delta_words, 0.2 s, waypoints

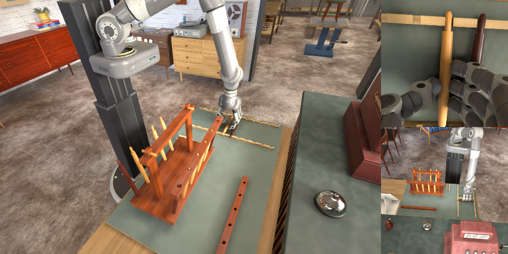R 174 664 834, 2 100 -1, 89 -3 -45, 9, tips 0 -17 175, 30 15 177, 0 15 177, -30 15 177. Base. Camera 1500, -3 64 77, 100 5 0

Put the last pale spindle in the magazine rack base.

R up 5 tipaway 0 close 9t500526487i500486495m500486495r500487495 B500500500
